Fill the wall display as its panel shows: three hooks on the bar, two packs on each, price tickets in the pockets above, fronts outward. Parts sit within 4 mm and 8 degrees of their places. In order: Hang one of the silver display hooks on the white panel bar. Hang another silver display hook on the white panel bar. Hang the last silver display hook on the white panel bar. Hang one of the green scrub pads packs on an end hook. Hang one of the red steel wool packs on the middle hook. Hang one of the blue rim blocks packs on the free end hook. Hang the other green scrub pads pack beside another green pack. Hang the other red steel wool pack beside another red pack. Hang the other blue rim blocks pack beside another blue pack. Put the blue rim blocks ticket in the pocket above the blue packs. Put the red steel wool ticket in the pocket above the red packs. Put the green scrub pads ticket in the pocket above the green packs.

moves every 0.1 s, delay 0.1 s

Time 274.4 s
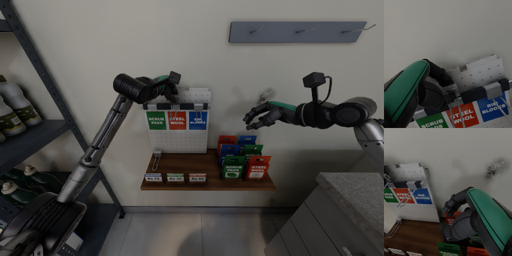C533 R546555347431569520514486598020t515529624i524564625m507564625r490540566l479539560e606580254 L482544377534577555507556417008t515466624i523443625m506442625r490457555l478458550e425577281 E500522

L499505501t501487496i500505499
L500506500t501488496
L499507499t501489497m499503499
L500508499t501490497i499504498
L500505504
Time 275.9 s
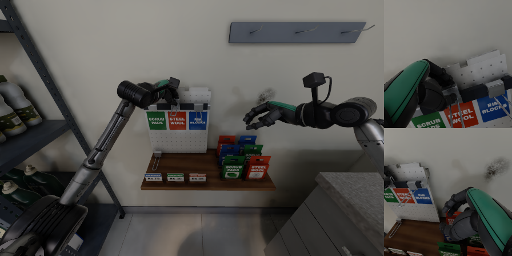C533 R546555347431569520514485598020t515529624i524564625m507564625r490540566l479539560e606580254 L481548381536576554509555417011t516468624i524441626m506442626r490457555l478458550e425579281 E500522

L500510504
L499513503
L499516502
L500516501t499489497i499506498
L500512500
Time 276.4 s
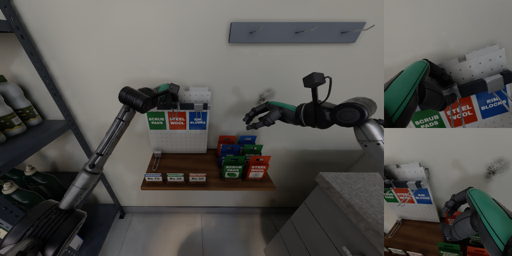C533 R546555347431569520514485598020t515529624i524564625m507564625r490540566l479539560e606580254 L481552380536576554509555417011t516468624i524441626m506442626r490457555l478458550e425581279 E500522

L500508500500500500500
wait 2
Lt498493498i498509497m500504498
hold
Lt498494498i499507498m500503498
Lt499498500i500502500m500501500
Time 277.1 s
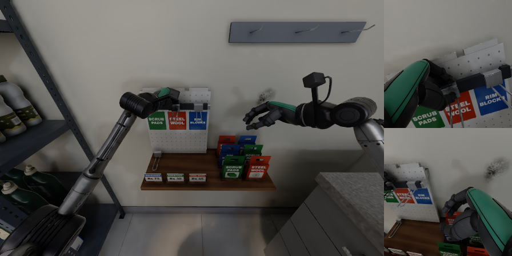C533 R546555347431569520514486598020t515529624i524564625m507564625r490540566l479539560e606580254 L481555380537575554509555417010t516465624i524439626m506441626r490457555l478458550e424583278 E500522

Lt500501500i500499500m500499500
Lt500501500i500499500m500499500
Lt500502500i500498500m500498500
Lt500502500i500498500m500497500
hold
Lt500503500
L500500501m500497501
